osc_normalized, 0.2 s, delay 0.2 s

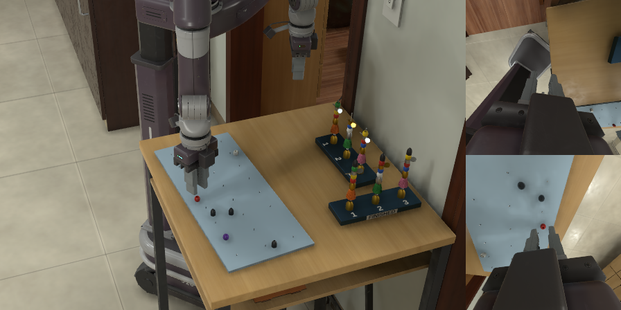R 221 -484 858, 0 -1 -100, -29 -96 0, 23. L 256 23 908, -1 0 -100, 48 -88 -1, 26. Camera 889 -1619 1937, -36 71 -60, 89 46 1

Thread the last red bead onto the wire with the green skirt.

[0.001, -0.003, -0.018, 0.000, 0.000, 0.000, 0.51, 0.001, -0.002, 0.000, 0.000, 0.000, 0.000, 0.44]
